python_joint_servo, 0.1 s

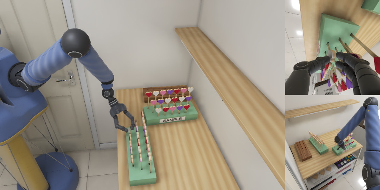R joints 7 129 -50 136 -64 -26 171, 233 -818 145, -14 -62 -77, 70 -61 36, 15, tips 0 -18 175, 15 19 179, -15 20 179. Torso joints 698. Base. Camera -530 -1324 1119, 70 37 -61, 47 -88 0
arm.servo_j([0.125, 2.251, -0.866, 2.381, -1.120, -0.451, 2.987])
arm.gripper.move(0.015)
arm.move_thumb(0.000, -0.018, 0.175)
arm.move_index(0.015, 0.019, 0.179)
arm.move_middle(-0.015, 0.020, 0.179)
torso.move(0.698)
base.move(0.000, 0.000, 0.000)

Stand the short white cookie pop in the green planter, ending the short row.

arm.servo_j([0.158, 2.322, -0.853, 2.397, -1.112, -0.386, 2.960])
arm.gripper.move(0.020)
arm.move_thumb(0.000, -0.021, 0.175)
arm.move_index(0.015, 0.022, 0.178)
arm.move_middle(-0.015, 0.022, 0.179)
